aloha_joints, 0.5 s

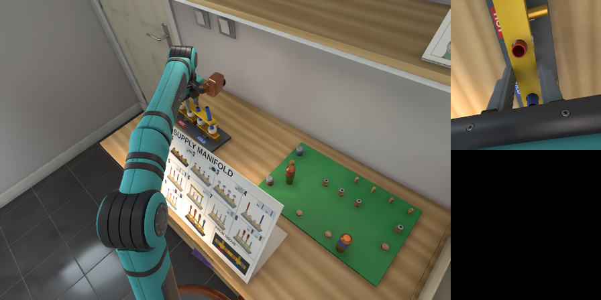R joints -45 18 75 6 81 133, 612 579 133, -1 14 -99, 100 2 0, 29. Base. Camera 269 -177 833, 32 54 -78, 76 -64 -13
[-0.781, 0.309, 1.315, 0.106, 1.420, 2.317, 0.27, 0.000, 0.000, 0.000]

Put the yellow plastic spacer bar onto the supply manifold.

[-0.781, 0.309, 1.383, 0.106, 1.351, 2.310, 0.19, 0.000, 0.000, 0.000]
